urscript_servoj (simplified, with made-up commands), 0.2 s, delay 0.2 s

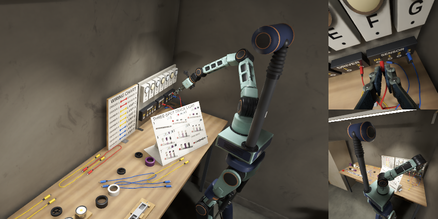R joints 54 54 42 91 -25 15 -23, 690 -201 183, 61 13 -78, 20 -98 -1, 11. Torso joints 430. Base. Camera -421 1309 1036, 55 -68 -48, -74 -67 10
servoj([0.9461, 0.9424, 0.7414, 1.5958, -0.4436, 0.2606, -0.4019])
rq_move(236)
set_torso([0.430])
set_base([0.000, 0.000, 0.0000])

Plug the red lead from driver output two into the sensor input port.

servoj([0.8614, 1.0346, 0.6560, 1.5810, -0.4682, 0.1559, -0.3951])
rq_move(245)
set_base([0.000, 0.000, 0.0001])
